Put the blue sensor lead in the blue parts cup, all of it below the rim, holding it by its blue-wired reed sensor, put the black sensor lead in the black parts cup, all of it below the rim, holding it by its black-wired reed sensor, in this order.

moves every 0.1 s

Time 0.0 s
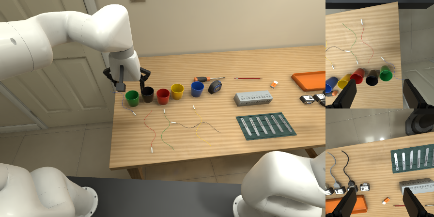C552 R675622363500600500400500503089e599552289 L468618367500600500400500503089e414549275

L500500500500500500460
L500504501500497500460
R500500500 L499512502500493500460
L497526505500489500460
L496539508500485500460
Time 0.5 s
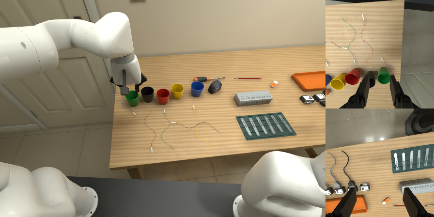C552 R675622363500600500400500503089e599552289 L468626369500600500400500491034e415549276

L495550509500482500478
L495556509500481500500
L495556509501480499500
L495556509501479499500
L496550507501480500500
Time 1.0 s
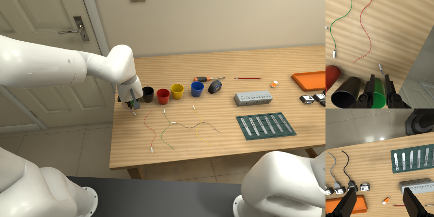C552 R675622363500600500400500503089e599552288 L465655374500600499410499456020e425549285

L497542505501481500500
L499530502501484499500
L500519500501488499500
L501509501501492500500
L500504500
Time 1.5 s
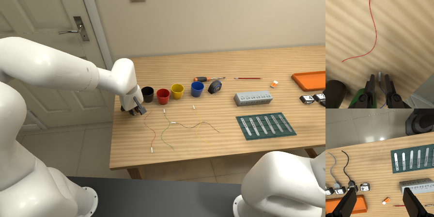C552 R675622363500600500400500503089e599552289 L465667375500600500423500436020e431551291

hold
hold
L500501500
L501506500
L501510499
L500510499
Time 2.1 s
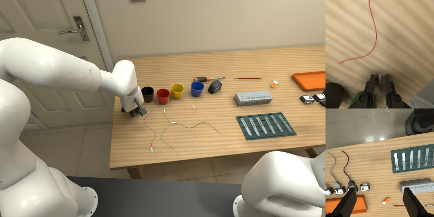C552 R675622363500600500400500503089e599552288 L465669374500600500423499436020e432551292

L500506500
L500503500
hold
hold
L500499501500500500479
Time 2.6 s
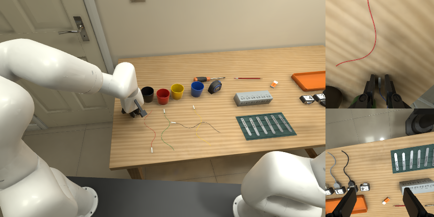C552 R675622363500600500400500503089e599552289 L465671374500600500423500436020e433552293

hold
L500500500
hold
hold
hold
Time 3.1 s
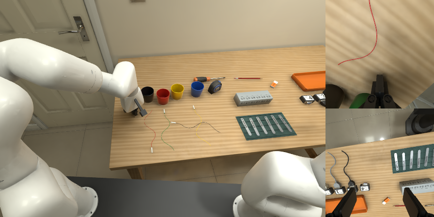C552 R675622363500600500400500503089e599552289 L465670375500600500423500436000e433552293

hold
hold
L500502499500500500510
L500500499
hold
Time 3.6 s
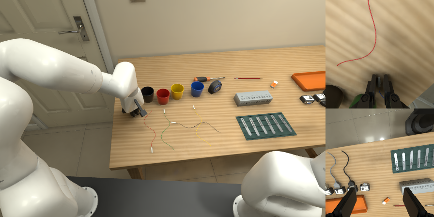C552 R675622363500600500400500503089e599552289 L465670374500600500423500436016e433552292

L500499500
hold
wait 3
L500501502500501500500
L500502503500502500500
L500503502
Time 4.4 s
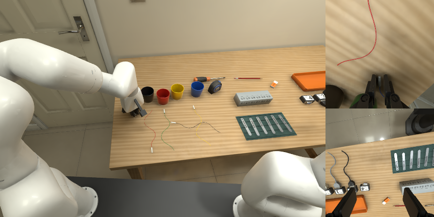C552 R675622363500600500400500503089e599552288 L465671375500600500422500437016e433552293

L500504501
hold
hold
L500502500500500500492
L500502500500500500492
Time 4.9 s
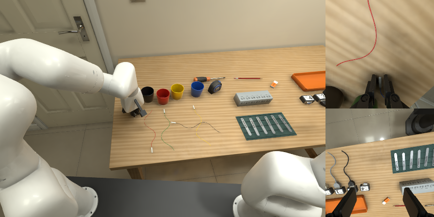C552 R675622363500600500400500503089e599552289 L465671375500600500422500438016e433552293

L500502500500500500492
L500501500500500500495
hold
hold
hold
hold
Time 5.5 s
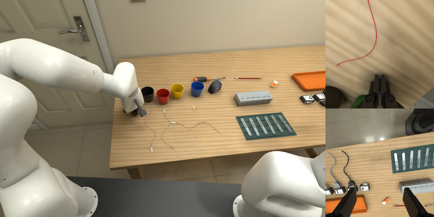C552 R675622363500600500400500503089e599552289 L465671375500600500422500438005e433552294

L500493500
L500483500
L500465501
L500452500
L500440501
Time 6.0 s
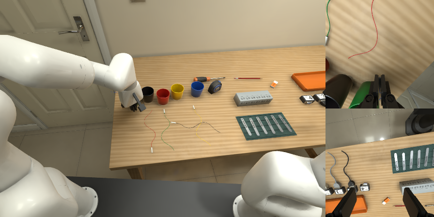C552 R675622363500600500400500503089e599552289 L465658375500600501422501438005e427550287

L500437500
L501434501
L503434501499500500500
L509433503500501499500
L515434505501500499500
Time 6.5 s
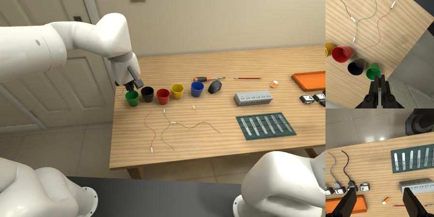C552 R675622363500600500400500503089e599552289 L466623376502600502422502438005e420549279

L524439508502500498500
L532444510504500496500
L541454513505501495500
L548463516506500494500
L555477518507500493500
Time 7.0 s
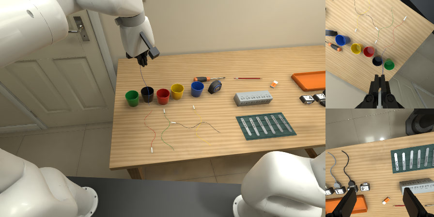C552 R675622363500600500400500503089e599552288 L484596382509599510422513438005e426549285

L559486521509500492500
L561494524509500491500
L560499525509500491500
L561501524510500491500e528510514
L565501519510501491500
